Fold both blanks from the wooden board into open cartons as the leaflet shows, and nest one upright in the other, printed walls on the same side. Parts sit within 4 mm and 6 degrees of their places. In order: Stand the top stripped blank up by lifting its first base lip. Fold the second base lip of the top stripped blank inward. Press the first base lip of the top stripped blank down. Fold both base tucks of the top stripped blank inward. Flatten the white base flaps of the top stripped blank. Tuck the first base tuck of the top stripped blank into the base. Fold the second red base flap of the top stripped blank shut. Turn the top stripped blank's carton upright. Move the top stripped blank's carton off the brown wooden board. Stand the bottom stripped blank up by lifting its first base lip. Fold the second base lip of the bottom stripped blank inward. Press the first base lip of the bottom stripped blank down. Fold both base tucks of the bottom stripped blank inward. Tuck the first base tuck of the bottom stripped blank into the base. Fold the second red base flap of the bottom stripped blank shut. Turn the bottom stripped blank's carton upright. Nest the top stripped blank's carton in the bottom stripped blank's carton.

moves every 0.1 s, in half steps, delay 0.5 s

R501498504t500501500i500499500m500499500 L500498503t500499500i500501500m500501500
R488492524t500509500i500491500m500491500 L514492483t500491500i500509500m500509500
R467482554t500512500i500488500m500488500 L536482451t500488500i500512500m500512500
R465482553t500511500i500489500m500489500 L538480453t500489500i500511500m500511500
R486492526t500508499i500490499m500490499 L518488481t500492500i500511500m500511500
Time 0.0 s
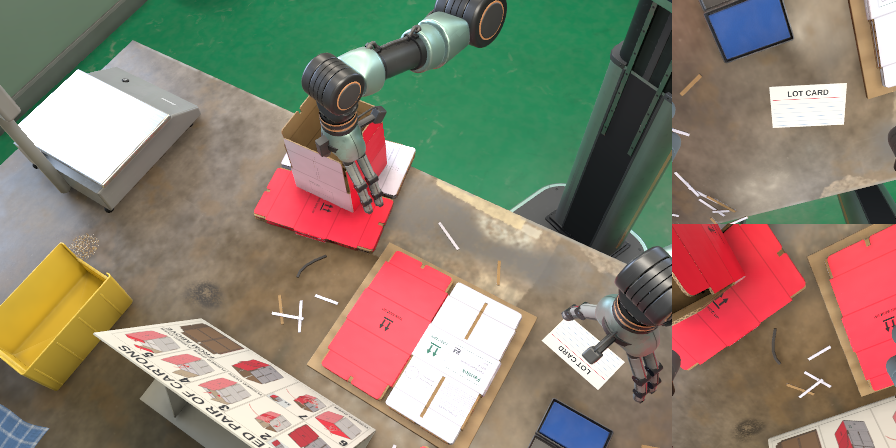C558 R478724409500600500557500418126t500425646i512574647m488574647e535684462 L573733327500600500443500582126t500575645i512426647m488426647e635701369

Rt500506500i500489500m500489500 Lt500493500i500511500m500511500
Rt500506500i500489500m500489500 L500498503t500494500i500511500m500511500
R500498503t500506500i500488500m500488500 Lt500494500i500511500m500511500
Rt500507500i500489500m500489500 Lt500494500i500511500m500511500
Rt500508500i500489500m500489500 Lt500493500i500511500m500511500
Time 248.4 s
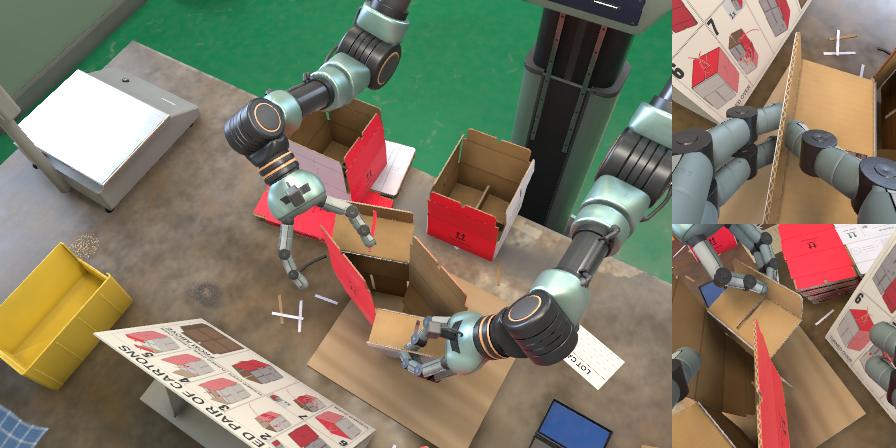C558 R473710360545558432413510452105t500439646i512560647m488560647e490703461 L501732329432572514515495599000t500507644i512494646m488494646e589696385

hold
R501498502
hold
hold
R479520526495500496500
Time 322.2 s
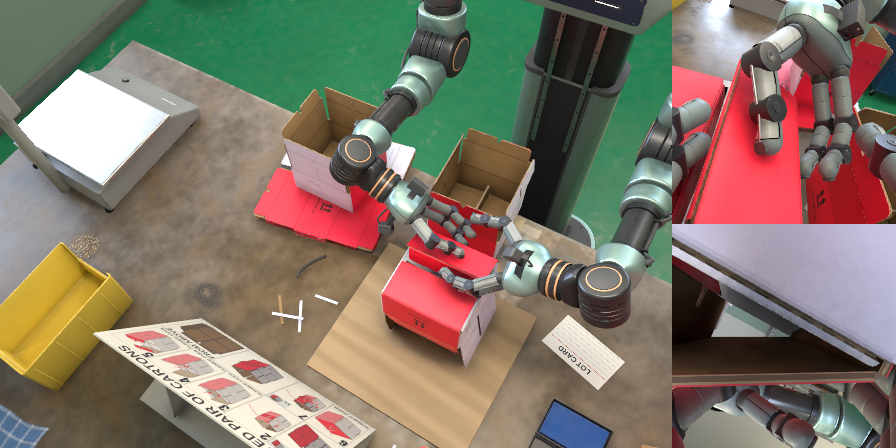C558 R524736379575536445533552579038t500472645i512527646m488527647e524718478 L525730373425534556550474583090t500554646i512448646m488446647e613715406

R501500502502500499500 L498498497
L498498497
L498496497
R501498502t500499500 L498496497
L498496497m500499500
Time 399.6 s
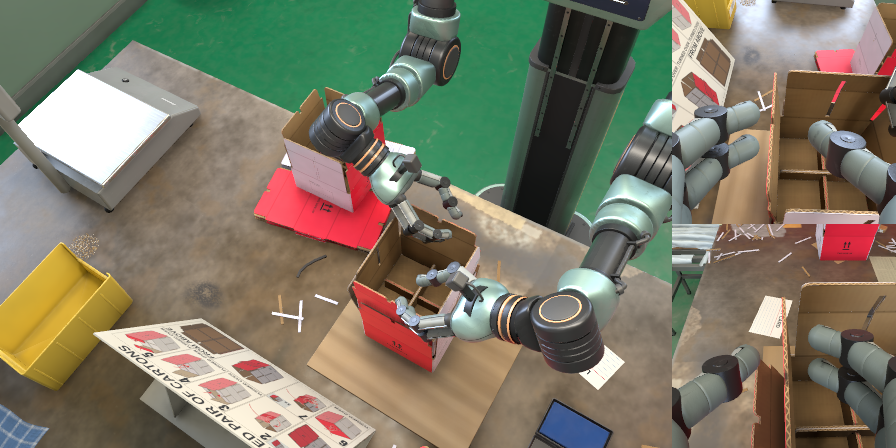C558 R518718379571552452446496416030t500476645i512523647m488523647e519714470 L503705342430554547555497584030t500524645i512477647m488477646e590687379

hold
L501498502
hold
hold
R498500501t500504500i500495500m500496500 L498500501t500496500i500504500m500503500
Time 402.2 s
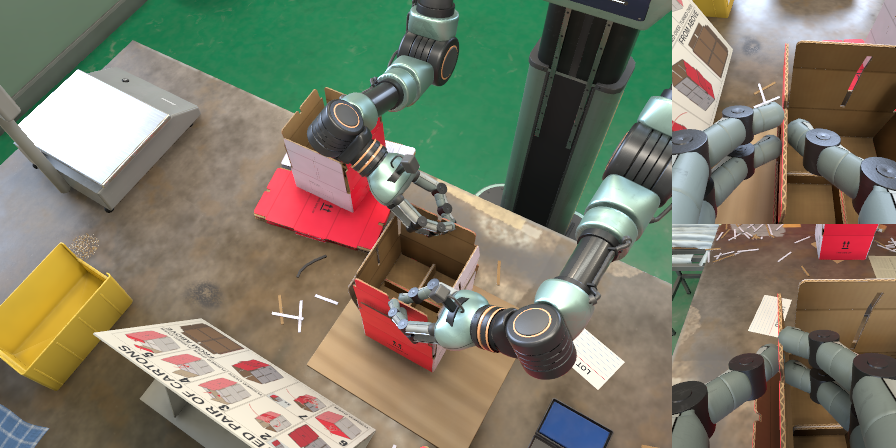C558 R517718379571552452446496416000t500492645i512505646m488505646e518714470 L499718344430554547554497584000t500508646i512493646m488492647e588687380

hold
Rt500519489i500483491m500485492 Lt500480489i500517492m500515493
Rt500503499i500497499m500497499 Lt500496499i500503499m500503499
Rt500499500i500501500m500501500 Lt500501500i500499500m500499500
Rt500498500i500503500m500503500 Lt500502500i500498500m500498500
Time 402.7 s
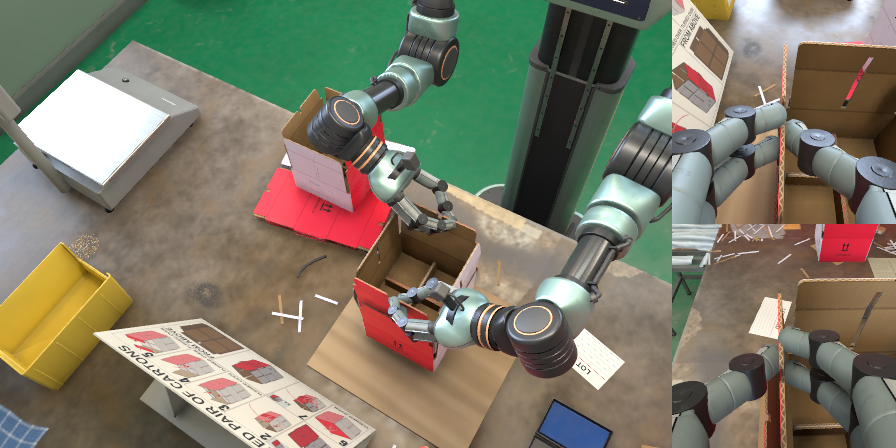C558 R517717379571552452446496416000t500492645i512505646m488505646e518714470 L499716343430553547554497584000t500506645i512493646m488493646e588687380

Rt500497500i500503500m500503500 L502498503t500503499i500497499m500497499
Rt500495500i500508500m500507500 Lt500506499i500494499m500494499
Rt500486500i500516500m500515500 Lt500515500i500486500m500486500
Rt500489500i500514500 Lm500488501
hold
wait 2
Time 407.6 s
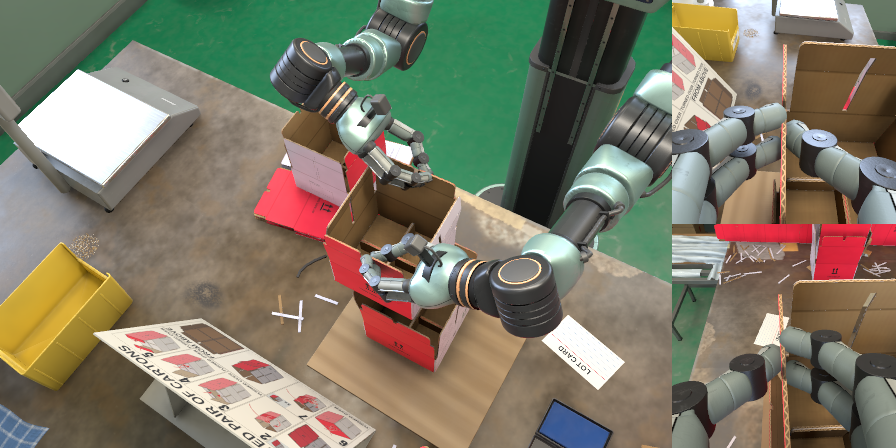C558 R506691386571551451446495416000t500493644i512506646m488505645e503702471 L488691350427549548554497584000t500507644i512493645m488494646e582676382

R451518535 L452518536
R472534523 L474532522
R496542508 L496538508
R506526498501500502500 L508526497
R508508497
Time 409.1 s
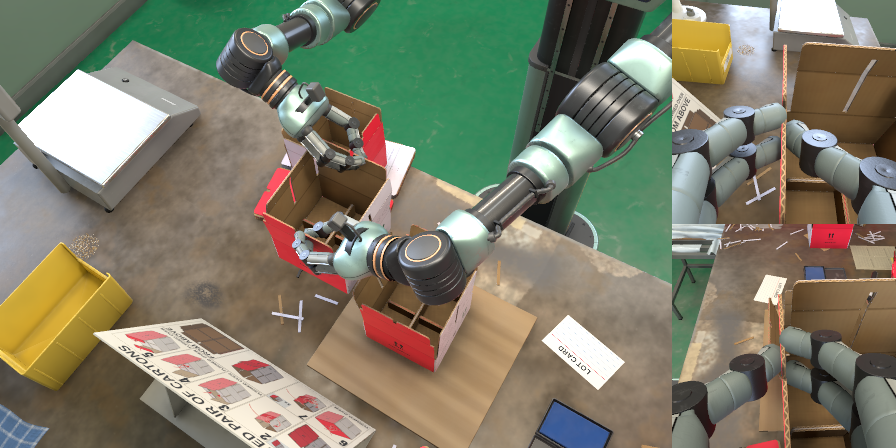C558 R483699401569554452446495416000t500493644i512506646m488505645e482695492 L465700365426546549554497584000t500507644i512493645m488494646e570664387

R521498489 L527496490
R526496485 L532498486
R527496487499498498500 L529498486500500500500
R526498488 L528498489
R523498487 L528498489499498498500
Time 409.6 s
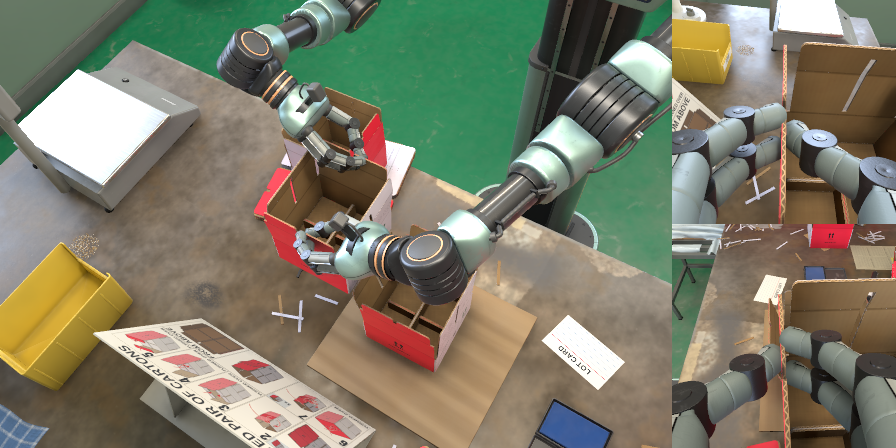C558 R483699400569554452446495416000t500493644i512506646m488505645e482695492 L465700365426546549554497584000t500507644i512493645m488494646e570665387

R525498486 L527496490
R523498487 L525496491
R514498493499498498500 L517496493
hold
R504498502498500501500
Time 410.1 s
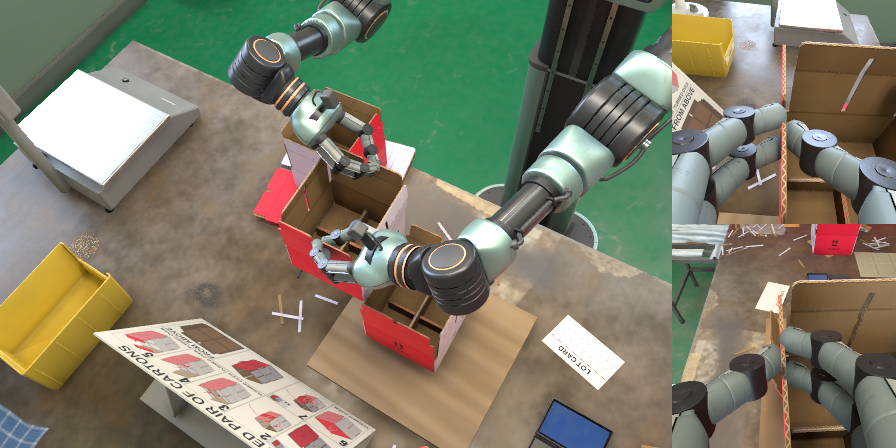C558 R489699396571553453447495415000t500493644i512506646m488505645e487698488 L472700361426546548553497585000t500507644i512493645m488494646e573670387

L504498502
R502498503500500500500
hold
hold
R504498499 L504498499
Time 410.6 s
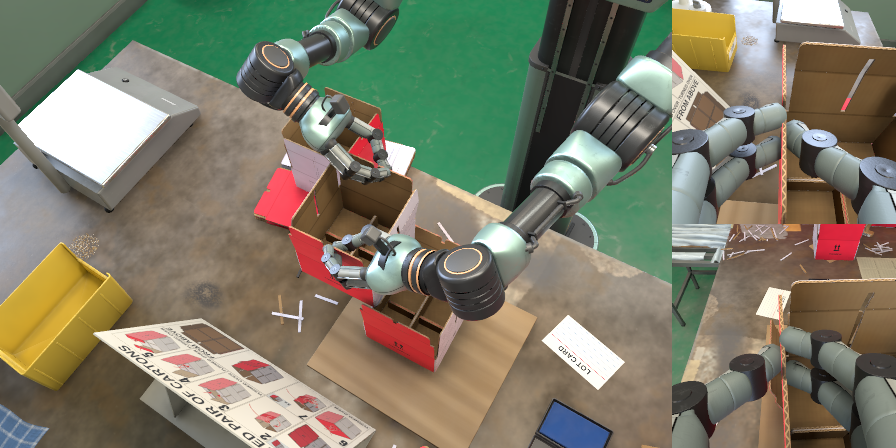C558 R493699394571552453448495415000t500493644i512506646m488505645e490699484 L476700358426547548553497585000t500507644i512493645m488494646e576673387

R504498499 L504498499
hold
hold
R489496509 L490496511
R474496519501500502500 L475496521
R466498525 L467496526499500503500
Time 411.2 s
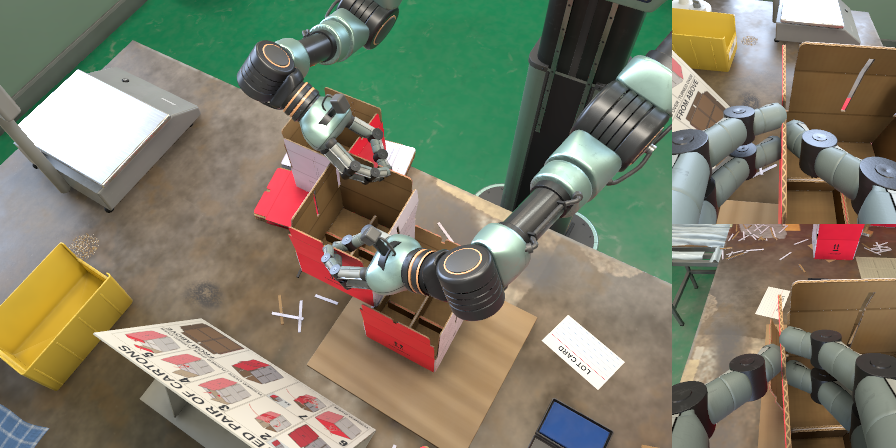C558 R493699394571552453447495415000t500493644i512506646m488505645e490700485 L476700358426547548553497585000t500507644i512493645m488494646e576673387

R470498524501500502500 L470498524
R484498515 L485498514501500502500
L501496504
hold
hold
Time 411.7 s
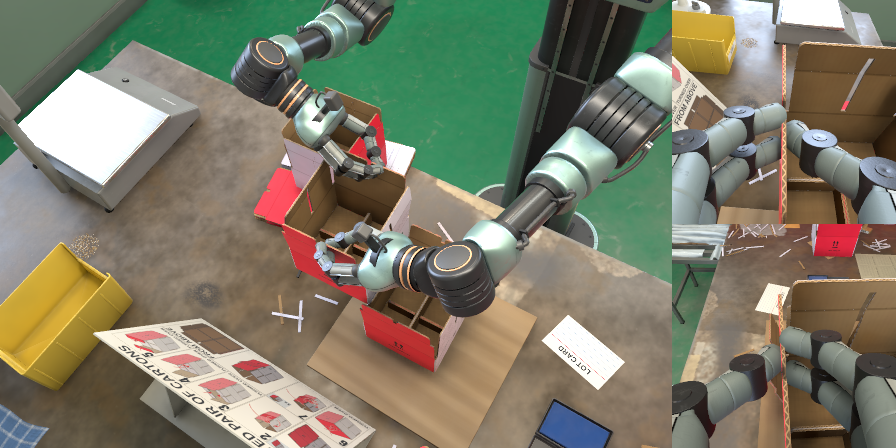C558 R489699396571553453447495415000t500493644i512506646m488505645e488698486 L472700360425546548553497585000t500507644i512493645m488494646e574671387

hold
hold
L502496506
R502498503 L502496506
hold
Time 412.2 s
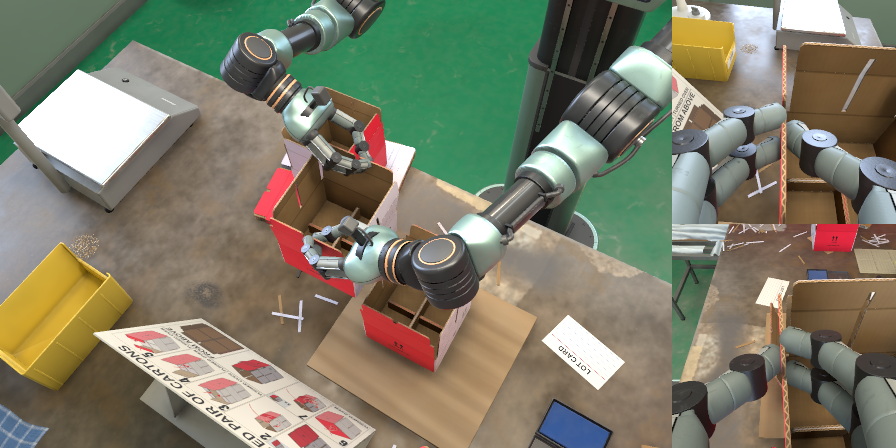C558 R486699399570553453447495415000t500493644i512506646m488505645e484696489 L468700363425545548552497585000t500507644i512493645m488494646e572669388

hold
hold
R512504497 L515502497499502498500
R521510491499500498500 L523508492
R527508487 L530508487499500498500
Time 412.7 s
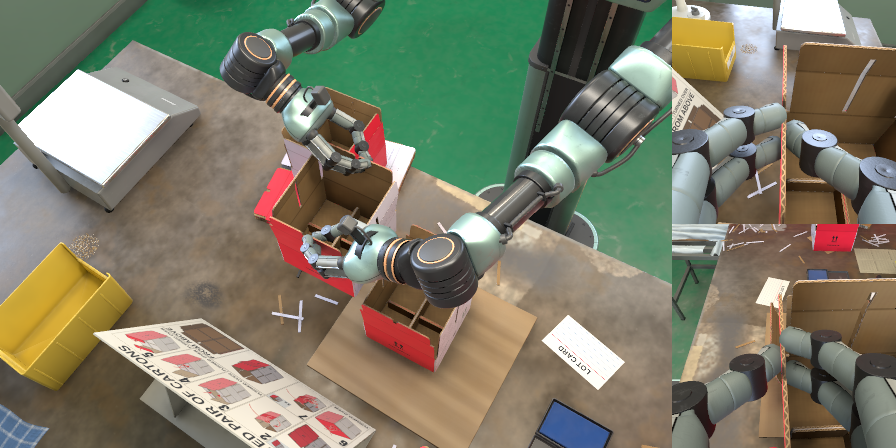C558 R485699399570553453447495415000t500493644i512506646m488505645e484696490 L468700363425545548552497585000t500507644i512493645m488494646e572669388

R529504486 L532504486
R529504486 L532502486
R527504487 L528504489
R526506488 L526506488
R524508489 L525510491
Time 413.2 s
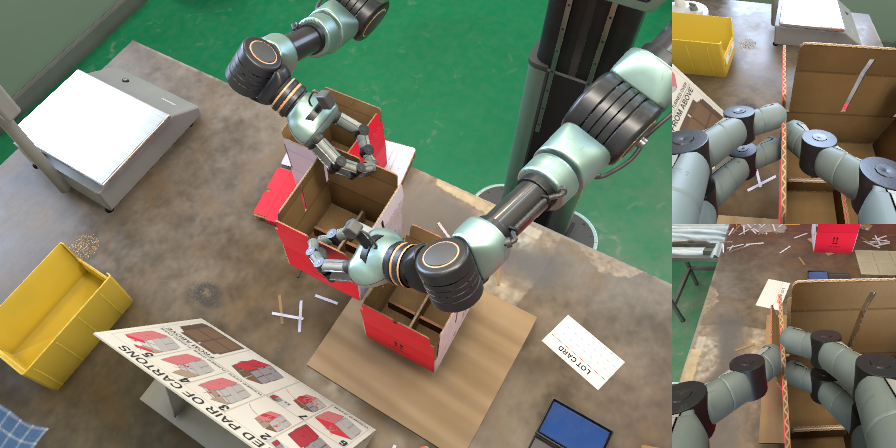C558 R488701398571553453447495415000t500493644i512506646m488505645e486698489 L470701362426546548553497585000t500507644i512493645m488494646e573670388

R514506493 L518506495
hold
hold
L502496503
R501496504 L501494504
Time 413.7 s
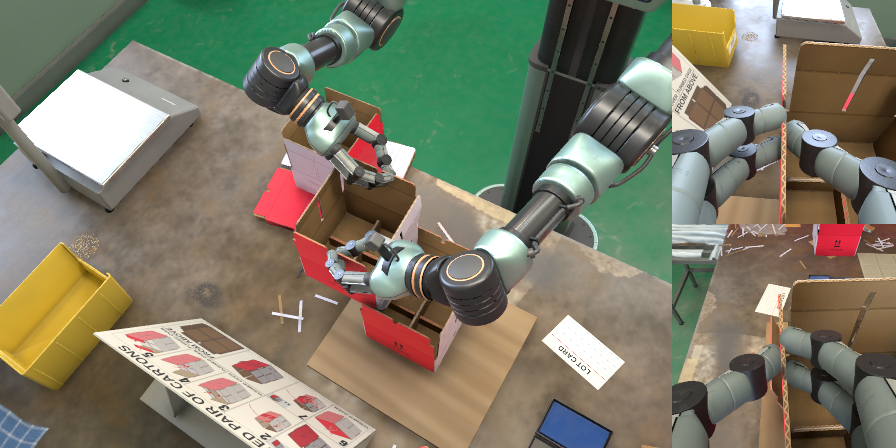C558 R495703394571553453447495415000t500493644i512506646m488505645e492701485 L477703358426547548553497585000t500507644i512493645m488494646e577674387

R489486509499500498500 L489486509499500498500
R478476517498500497500 L478476517
R474470519 L474466522498500497500
R476464518496500498500 L477460520
R485458514 L485456514497502499500
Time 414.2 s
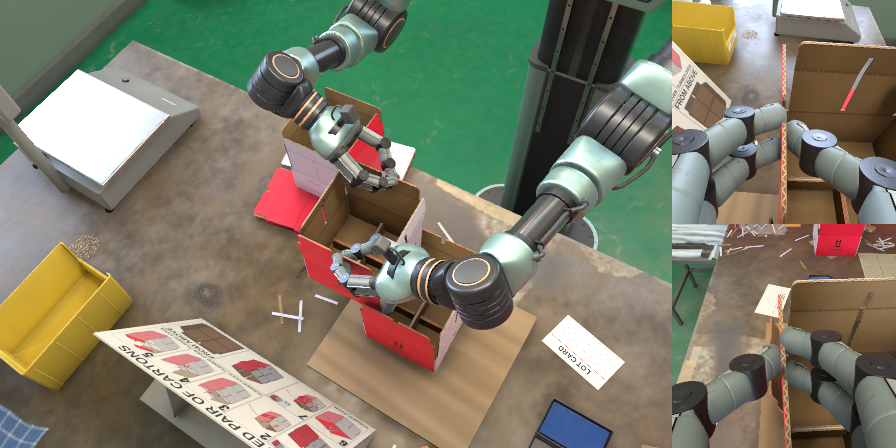C558 R496704393571553453447495415000t500493644i512506646m488505645e494701484 L478704357426547548553497585000t500507644i512493645m488494646e578675387

R492458510499500498500 L494456509499502498500
R499472503 L501472504499500498500
R503488501
hold
hold
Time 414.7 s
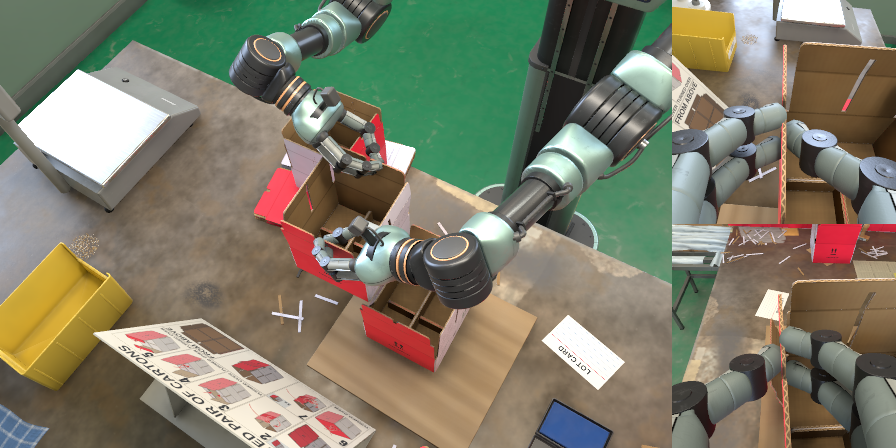C558 R489697397572550451447494416000t500493644i512506646m488505645e487698488 L472697361427549547552497585000t500507644i512493645m488494646e574671388

R532494484498498497500 L533492485498500497500
R562490467496498493500 L565486467496500493500
R577488457495500492500 L580486457496500493500
R577492457495500492500 L577488457495500492500
R574494459493500490500 L574490459495502489500
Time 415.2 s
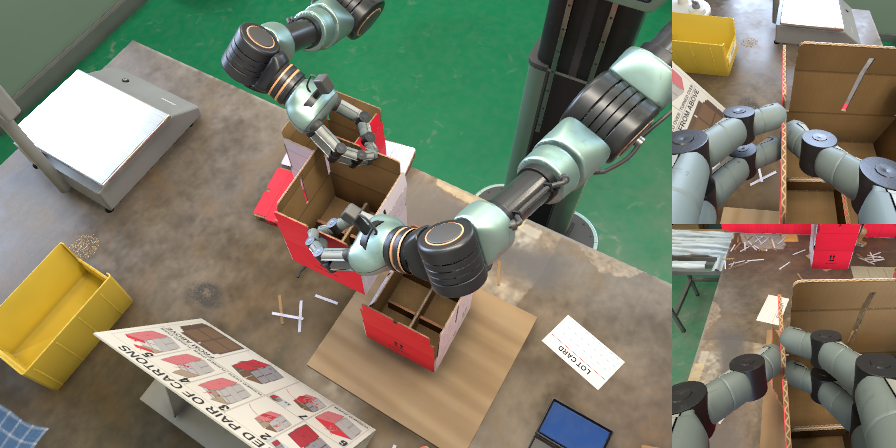C558 R488692397572550451447495416000t500493644i512506646m488505645e484696488 L471692361427550547553497585000t500507644i512493645m488494646e572670389

R570494461492500488500 L570490461494502487500
R566496462492500488500 L567492463492500488500
R562502464492500488500 L563498466492500488500
R542522477 L543520479
R516540495 L516538495
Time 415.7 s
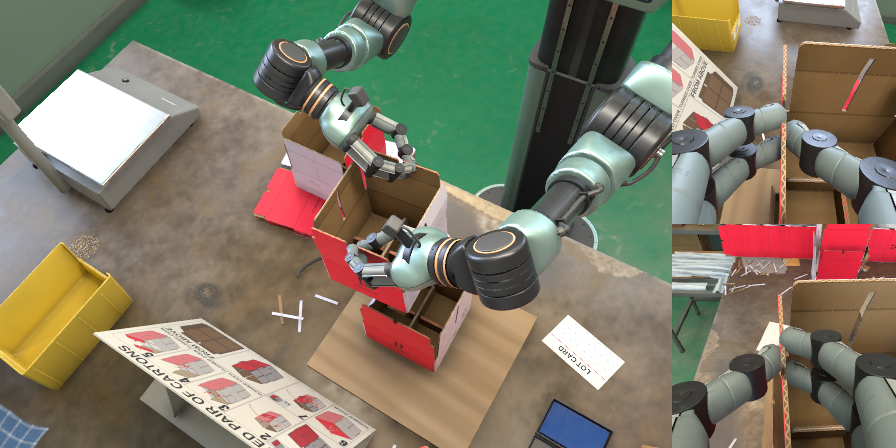C558 R505690387576542450447495415000t500493644i512506646m488505645e496701479 L488690352431557544552498585000t500507644i512493645m488494646e578675386

R491532508t500529481i500473484m500478488 L491532508
R476514518 L476514518
R471502521501500502500 L473502520
R473502520 L474502522501500502500
R476500518 L476500518
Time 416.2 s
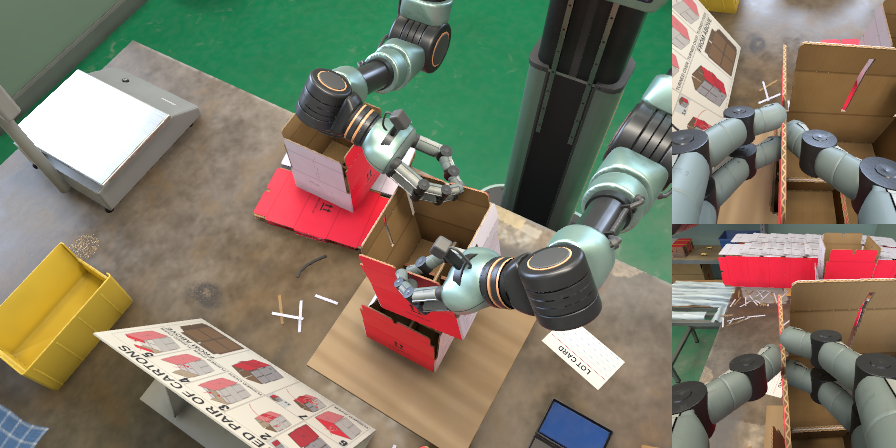C558 R520693378579532448446495416000t500493644i512506646m488505645e513705470 L503693343436565541552497586000t500507644i512493645m488494646e585676380

R478500517501500502500 L478502517501500502500
R478500517501500504500 L478500517502500503500
R479498516 L482498517502500503500
R494488506502500503500 L496488508502502506500
R513480494504500507500 L514482496503500508500
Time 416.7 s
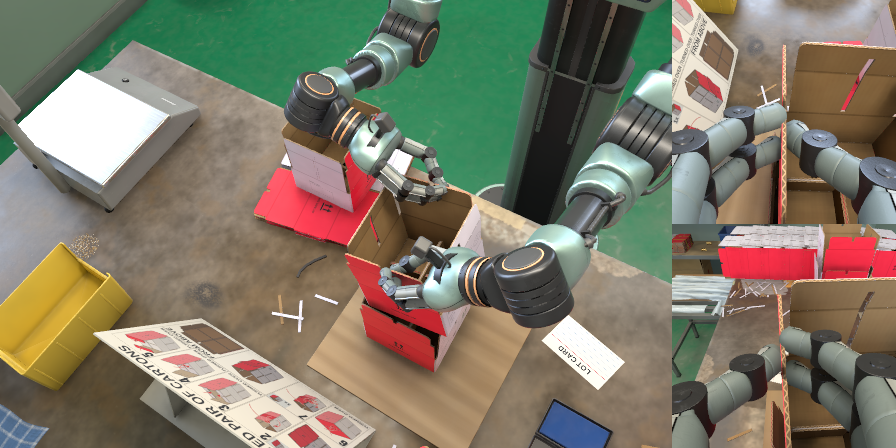C558 R513697382579533448446495416000t500493644i512506646m488505645e509705475 L496697347436564541552497585000t500507644i512493645m488494646e583677383

R526476488505498508500 L527480487505500508500
R530478487507498510500 L532480486507500510500
R530478487507500510500 L530482487507500510500
R530482495507500510500 L531486496507502510500
R541492526505500508500 L541494526505502508500
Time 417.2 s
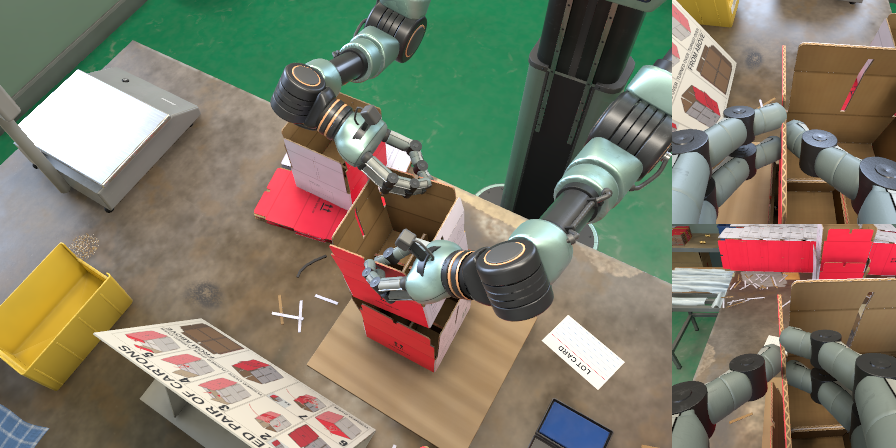C558 R508696385577536448446495416000t500493644i512506646m488505645e503704478 L491696349434561543552498585000t500507644i512493645m488494646e581676385

R555500558504500507500 L553502559504500507500
R561502575 L560504578504500502500
R560498578503498501500 L560504580504502502500
R557498575504498499500 L555504576504502499500
R553500573504498499500 L553506573
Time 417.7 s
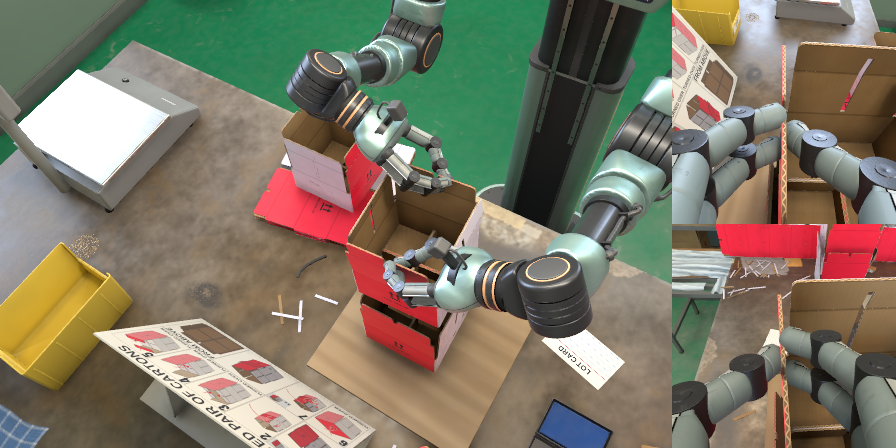C558 R516691382574546451447495415000t500493644i512506646m488505645e510704469 L499691347428553546552497585000t500507644i512493645m488494646e586679382

R548500574505498497500 L548506574505502497500
R546500573505498497500 L546506573506502498500
R528510546 L526512547504502499500
R511522517 L510522519
R503528501 L500528500
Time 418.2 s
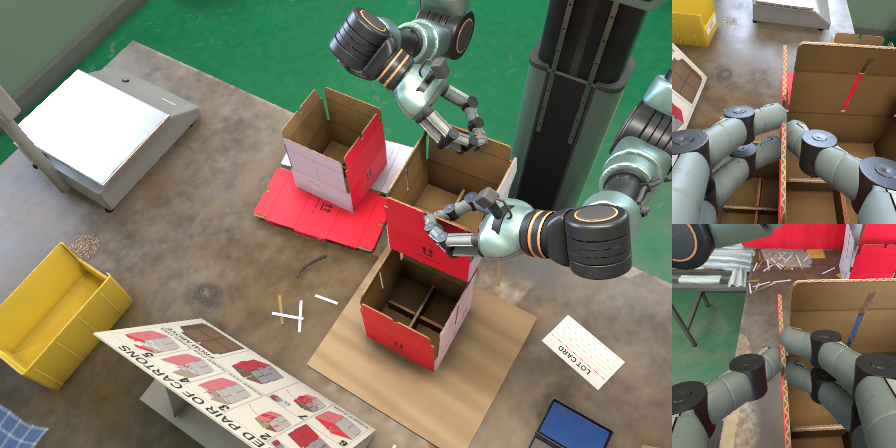C558 R532692402573550452447496415000t500493644i512506646m488505646e526709481 L515693367427550547552495585000t500507644i512493645m488494646e596696397

R499526498 L499528496
R500514500 L502516499
R502502503500500500500 L502502503
hold
R502498503
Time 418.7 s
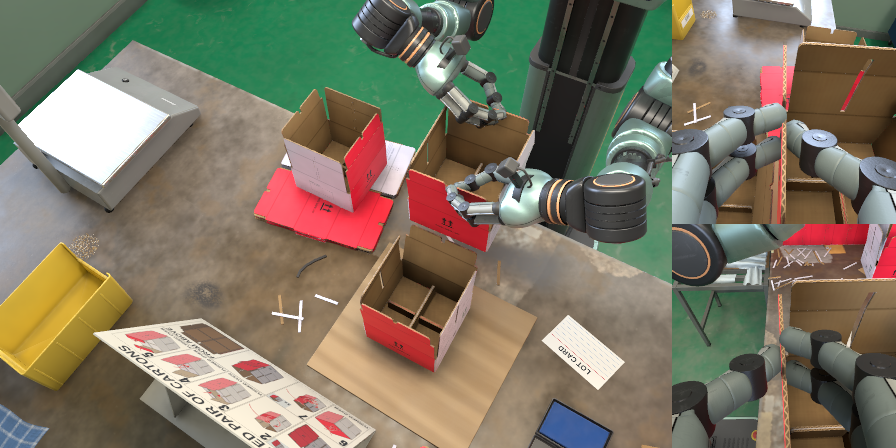C558 R540695414574550454447499415000t500493644i512506646m488505645e536710493 L522697379428549549552492585000t500507644i512493645m488494646e602703410

hold
hold
R499498498 L499498498
R501498497 L499498498
L500498500
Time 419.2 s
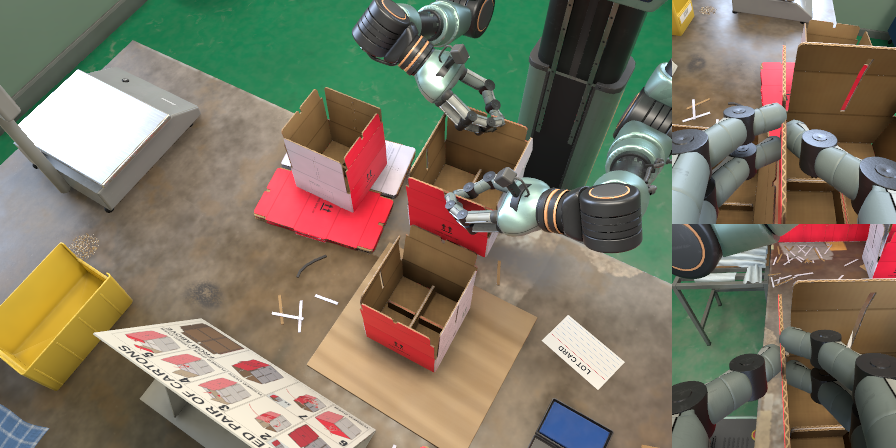C558 R539698414574550454447500415000t500493644i512506646m488505646e537710495 L522700379428549549553492585000t500507644i512493645m488494646e603704411

hold
hold
R496496493502506499500 L488498496502506499500
R487494484503512498500 L473500489503512498500
R480492477505516497500 L460500486505516497500
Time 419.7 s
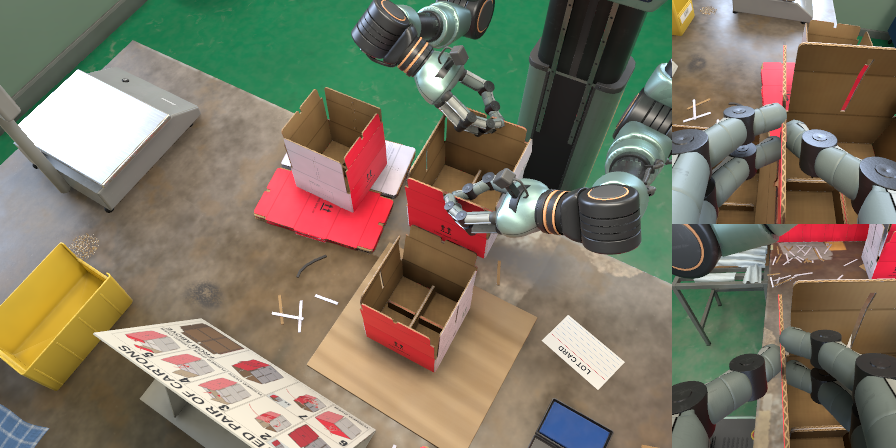C558 R539698413574550454447500415000t500493644i512506646m488505645e537710495 L522700378428549549553492585000t500507644i512493645m488494646e603704411

R478490474506520494500 L453500487506520494500
R482490473506522494500 L453500490504524495500
R485494474503522498500 L460500490503522498500
R487494473503520498500 L464500485503518498500
R489494472502516496500 L470500484502514496500t500472481m500525485
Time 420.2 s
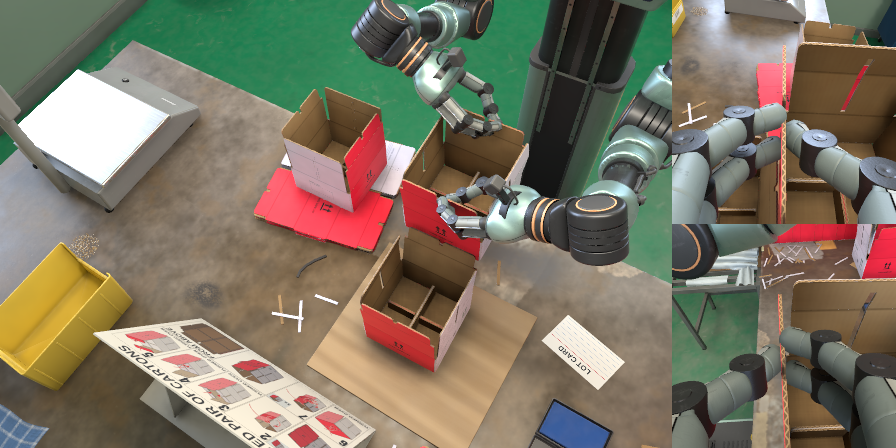C558 R537697411571550451442502418000t500493644i512506646m488505646e536710494 L518701376432549554557490581000t500507644i512493645m488494646e600702407

R492496481 L483498489501508497500
L495498496
hold
hold
R504498502
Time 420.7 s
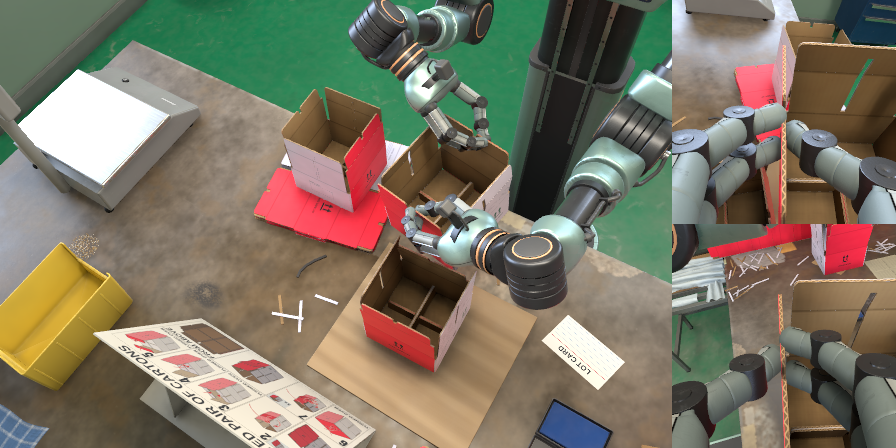C558 R532696402563549440427508432000t500493644i512506646m488505645e536710491 L506701373446549569572484568000t500507644i512493645m488494646e587689395

hold
L503498501
L504498502
hold
hold
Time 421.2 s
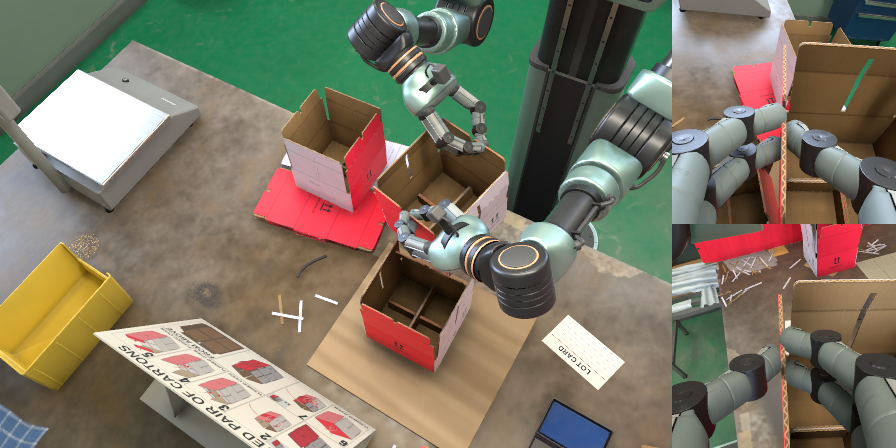C558 R531696401561549438426509433000t500493644i512506646m488505645e536710489 L504701372448549570573483566000t500507644i512493645m488494646e585685392

hold
R504488514498496504500 L510482508496496505500
R507480522494490506500 L516466513493490507500
R507476522491488508500 L520458513493488507500
R502476511489486509500 L517458501491488508500
R484488479487480506500 L504468466487484506500
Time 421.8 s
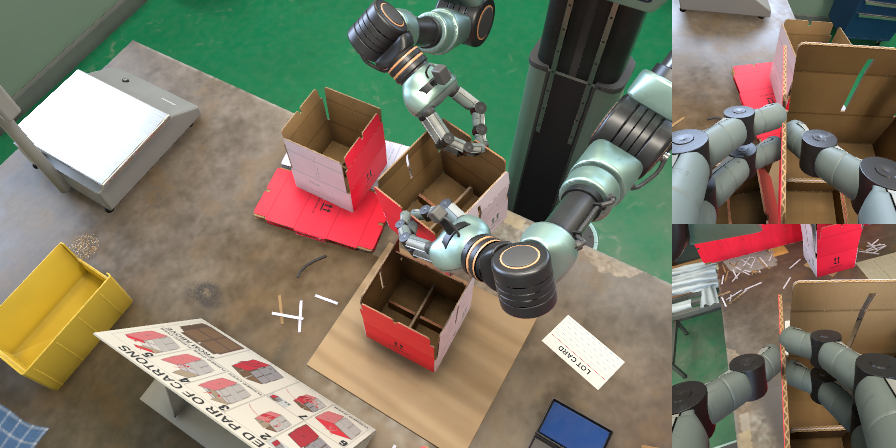C558 R531696400562549438426509433000t500493644i512506646m488505645e536710489 L505702372448549570573483566000t500507644i512493645m488494646e585686392

R462500449482476502500 L488474431481478503500
R446504432476480499500 L472474418477478501500
R442502430473486499500 L466470422476484499500
R444498434470490498500 L462462432472488497500
R450496442473492499500 L463462443472492497500
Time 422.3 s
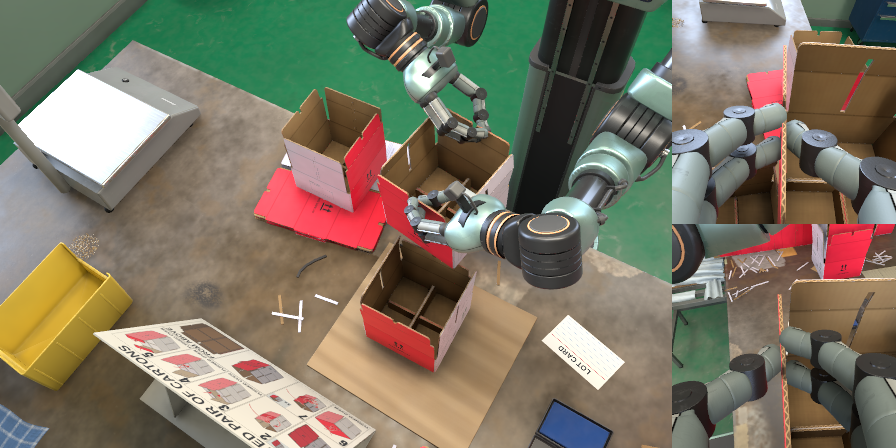C558 R532691404563549440431500427000t500493644i512506646m488505646e533710489 L508694373439550562568491573000t500507644i512493645m488494646e588691397

R471496467483494499500 L477474469483496499500
hold
L504496502
hold
R504498502500502500500
